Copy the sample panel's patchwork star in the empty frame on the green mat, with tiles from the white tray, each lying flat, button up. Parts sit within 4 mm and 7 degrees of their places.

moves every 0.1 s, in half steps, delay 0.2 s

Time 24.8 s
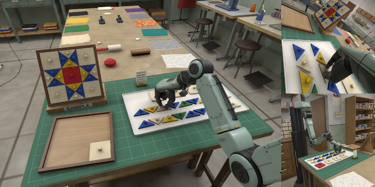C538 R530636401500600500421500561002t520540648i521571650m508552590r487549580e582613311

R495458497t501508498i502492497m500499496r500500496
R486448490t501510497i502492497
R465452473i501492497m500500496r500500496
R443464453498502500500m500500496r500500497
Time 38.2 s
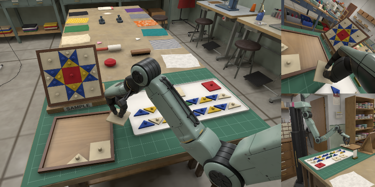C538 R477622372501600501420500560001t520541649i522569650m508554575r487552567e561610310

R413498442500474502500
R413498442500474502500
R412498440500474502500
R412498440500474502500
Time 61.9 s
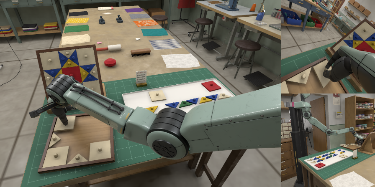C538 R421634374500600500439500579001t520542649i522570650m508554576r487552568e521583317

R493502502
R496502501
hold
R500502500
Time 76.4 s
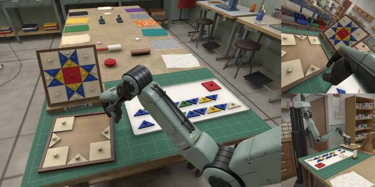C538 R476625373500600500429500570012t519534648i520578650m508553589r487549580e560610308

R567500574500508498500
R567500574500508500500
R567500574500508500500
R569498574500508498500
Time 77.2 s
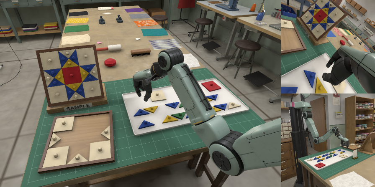C538 R507625406500600500437500578012t519534648i520578650m508553589r487549580e568608319

R558506565502506499500
R549512553502506499500
R534524537
R520528521500502500500
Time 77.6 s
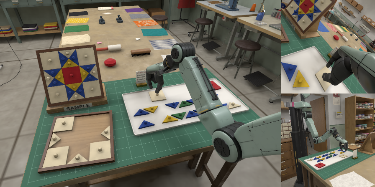C538 R521626420500600500441500581012t519534648i520578650m508553589r487549580e572606327

R508528508
R502520500
hold
hold
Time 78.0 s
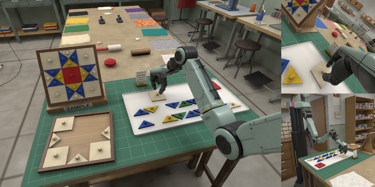C538 R525632424500600499442501581012t519534648i520578650m508553589r487549580e574606328

R500500500
hold
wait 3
R498512500t500502500i500497500
R499522498t500503500i500496500
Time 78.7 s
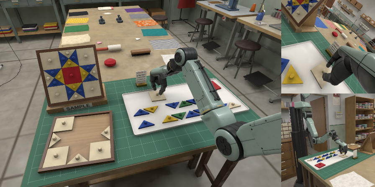C538 R525632424500600500442500581012t519534648i520578650m508553589r487549580e574606328

R499520498i501496500
R500512500t500503500i501495500
R500506500
Rt500503500i500496500
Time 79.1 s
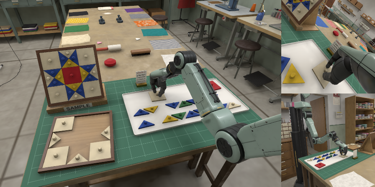C538 R524636424500600500442500581008t520537648i521574650m508553589r487549580e575607327

Ri500495500
R500500500t500503501
R500490500t500499501i500499500
R500476500t500503499i501496498m500500499r500500499
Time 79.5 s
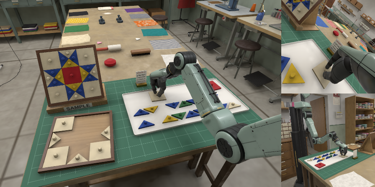C538 R524636424500600500442500581003t520539648i521570651m508553589r487549580e575607326

R497458497t501507497i502492497m500500496r500500497
R488448491500502500500t501510497i502490497r500500496
R466452477m500500496
R443462464m500500496r500500497
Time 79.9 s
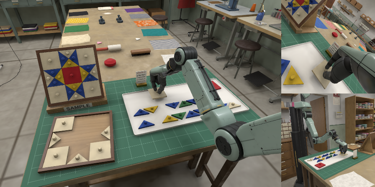C538 R524630424500600500442500582002t520540648i522568650m508553587r487549578e574606328

R427476454m500500496r500500497
R419490445500502500500t502509497m500500496r500500497
R415498443m500500496r500501497
R415500443500502500500
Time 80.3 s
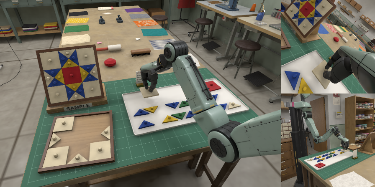C538 R510623415500600500443500582001t519540648i522568650m508553582r487549574e569605327

R417498445m500500497r500501497
R415500444500502500500
R415500443m500501498r500501497
R415500443
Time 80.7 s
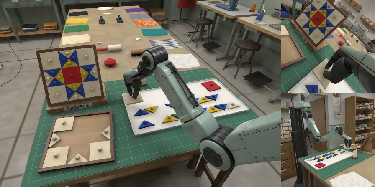C538 R491622403500600500444500583001t520540648i522568650m508553578r487550570e561606322

R417500443500502502500
R419500445
R422502448500502500500
R429508452
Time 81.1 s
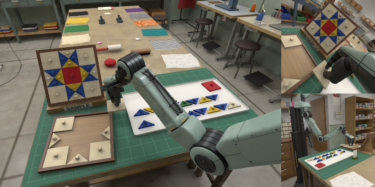C538 R472623390500600500446500584002t520540648i522568650m508554576r487551568e553604318

R445516464
R464526477500500502500
R482528488t502507499i501493498m500500499r500501499
R495524497t502509498i501492497
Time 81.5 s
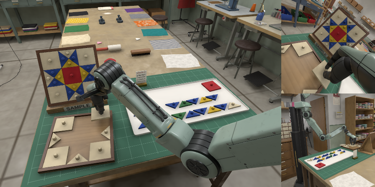C538 R458625381501600500446500584002t520540648i522568650m508554576r487551568e545601315

R500514500t502508498
R502506500t501504499i500496499m500500501r500500501
Rt501503499i500497499m500500502r500499502
Rm500499503r500499503
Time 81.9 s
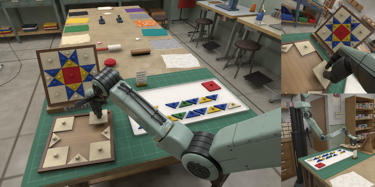C538 R456630380500600500447500585002t520540648i522568650m508554576r487552567e545602313

Rm500499503r500499503
Rm500499503
hold
hold
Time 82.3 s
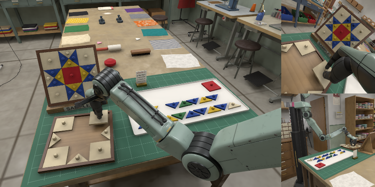C538 R457630380500600500447500584002t520539648i522569650m508553579r487550570e545602313

R498508500500498500500
R498516501500496500500
R498520501
R500520500
R504514501
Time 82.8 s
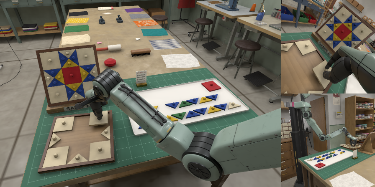C538 R456632380500600500445500584002t520539648i522569650m508553580r487550571e545602313

R505508505
R507504506
R507502506
R503502503
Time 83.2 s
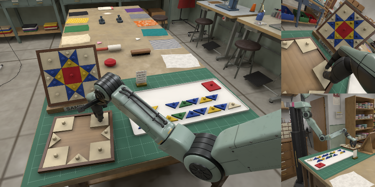C538 R457635381500600500445500584002t520539648i522569650m508553580r487550571e546603313

R502502500
hold
hold
hold
